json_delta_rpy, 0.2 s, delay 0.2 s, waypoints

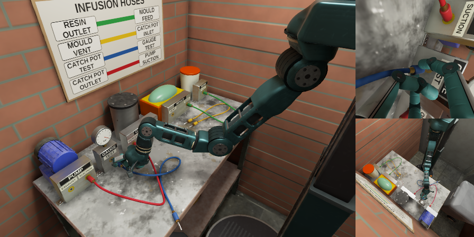R 559 342 44, 68 34 -65, 72 -11 69, 26, tips 0 30 106, 14 8 150, -15 8 150. Base. Camera -16 649 705, 53 -63 -57, -77 -64 0

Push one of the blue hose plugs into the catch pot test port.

{"arm": {"position": {"x": -105.8, "y": -48.8, "z": 48.0}, "rotation": {"roll": 4.7, "pitch": -8.5, "yaw": 9.1}, "grip": 0.08, "thumb": {"thumb_x": 0.0, "thumb_y": 0.0, "thumb_z": -0.1}, "index": {"index_x": -12.4, "index_y": -6.7, "index_z": -7.5}, "middle": {"middle_x": 12.5, "middle_y": -6.7, "middle_z": -7.5}}, "base": {"forward": 0.3, "left": 0.0, "turn_left": 0.0}}
